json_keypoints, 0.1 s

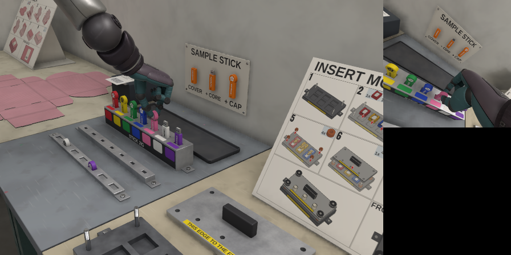R 604 -35 103, 3 0 -100, 100 -7 3, 0, tips 15 36 124, 16 55 125, 6 45 63, -10 42 56, -22 41 51. Base. Camera 145 -735 447, 58 70 -42, 78 -63 1
{"arm": {"points": [600.2, -34.9, 222.8, 594.2, -34.6, 102.5, 614.1, -36.1, 103.2], "thumb": [15.4, 36.2, 123.5], "index": [16.2, 55.1, 125.4], "middle": [6.4, 44.7, 63.3], "ring": [-10.0, 42.4, 56.1], "little": [-21.8, 41.5, 51.1]}, "base": [0.0, 0.0, 0.000]}

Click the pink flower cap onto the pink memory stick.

{"arm": {"points": [599.0, -35.2, 209.3, 592.8, -34.9, 89.0, 613.0, -36.4, 89.7], "thumb": [19.3, 63.3, 110.6], "index": [22.2, 26.1, 110.4], "middle": [6.4, 44.8, 62.3], "ring": [-10.0, 43.4, 56.1], "little": [-21.3, 41.6, 51.5]}, "base": [0.0, -0.1, 0.000]}
